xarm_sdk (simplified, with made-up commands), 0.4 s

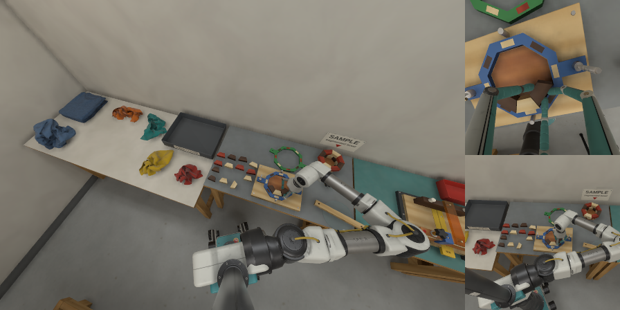R 283 -400 55, 6 4 -100, -96 -26 -7, 26, tips 0 -26 199, 11 12 197, -11 12 197. Base. Camera 51 -24 1043, 49 -9 -87, -19 -98 -1
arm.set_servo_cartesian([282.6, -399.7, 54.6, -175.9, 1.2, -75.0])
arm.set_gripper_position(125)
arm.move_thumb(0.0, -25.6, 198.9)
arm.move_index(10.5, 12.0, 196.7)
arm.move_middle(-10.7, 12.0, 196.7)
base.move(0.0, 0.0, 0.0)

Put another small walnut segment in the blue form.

arm.set_servo_cartesian([275.3, -397.6, 50.7, -175.8, 1.2, -75.1])
arm.set_gripper_position(53)
arm.move_thumb(0.0, -10.2, 194.6)
arm.move_index(4.6, 2.6, 193.8)
arm.move_middle(-4.7, 2.6, 193.8)
base.move(-0.1, -0.1, 0.0)
